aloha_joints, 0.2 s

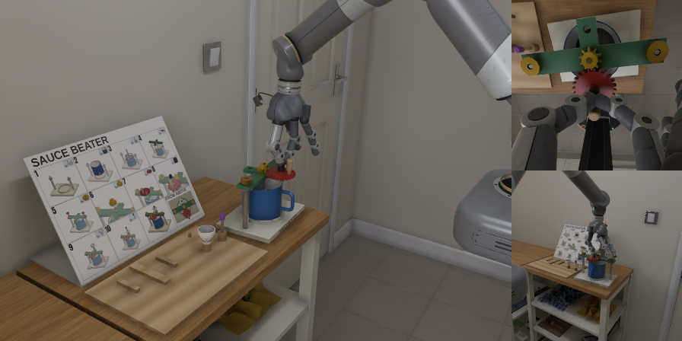R joints -18 36 -27 94 5 65 56, 641 0 192, 0 5 -100, -2 -100 -5, 0, tips 0 -12 172, 30 112 167, 0 5 174, -30 111 167. Torso joints 848. Camera -42 1059 669, 54 -75 -38, -80 -60 3
[-0.319, 0.625, -0.467, 1.645, 0.085, 1.126, 0.985, 0.00, 0.000, -0.012, 0.172, 0.030, 0.112, 0.167, 0.000, 0.005, 0.174, -0.030, 0.111, 0.167, 0.848]

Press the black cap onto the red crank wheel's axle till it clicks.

[-0.319, 0.631, -0.464, 1.645, 0.088, 1.123, 0.986, 0.00, 0.000, 0.005, 0.164, 0.030, 0.105, 0.171, 0.000, -0.023, 0.157, -0.030, 0.104, 0.172, 0.847]
